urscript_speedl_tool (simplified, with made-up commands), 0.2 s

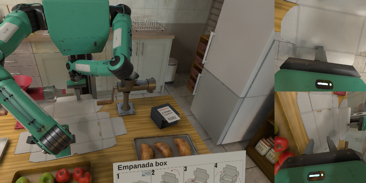R -260 618 490, -18 78 59, -22 -62 75, 46. L -326 697 891, 10 94 -32, -96 1 -27, 0. Base. Camera 717, 4 57 82, 100 -7 0

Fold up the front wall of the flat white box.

right: speedl(in_tool([0.000, 0.000, 0.000, 0.00, 0.00, 0.00]), a=5)
right: rq_move(149)
left: speedl(in_tool([-0.007, 0.000, 0.018, 0.00, 0.00, 0.00]), a=5)
left: rq_move(255)
set_base([0.000, 0.000, 0.00])
